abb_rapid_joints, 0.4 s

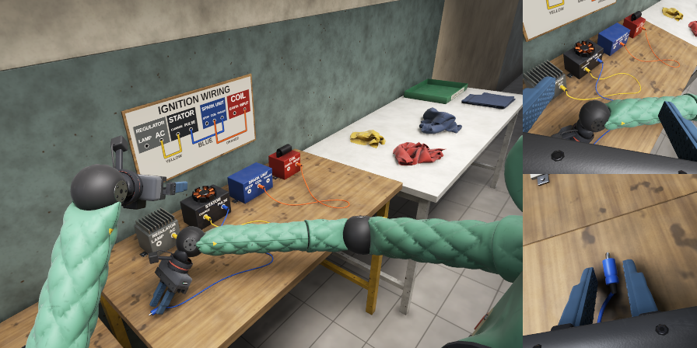R joints 63 2 -71 68 -95 61 -42, 829 329 21, -6 67 -74, 100 10 0, 29. L joints 51 51 -19 118 -98 71 -1, 758 269 436, 60 -66 -46, -75 -66 -3, 110. Torso joints 676. Camera 35 482 830, 72 -50 -47, -59 -80 -6
T_ROB_R: MoveAbsJ [63.4,2.3,-71.1,68.2,-94.6,60.8,-41.7], vmax, fine, tool0;
T_ROB_R: g_MoveTo 29.0;
T_ROB_L: MoveAbsJ [50.8,50.9,-18.9,118.2,-97.9,71.1,-1.3], vmax, fine, tool0;
T_ROB_L: g_MoveTo 110.0;
Set_torso [675.8];

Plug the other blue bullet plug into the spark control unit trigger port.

T_ROB_R: MoveAbsJ [63.1,2.3,-71.1,68.0,-94.7,60.3,-42.2], vmax, fine, tool0;
T_ROB_R: g_MoveTo 0.0;
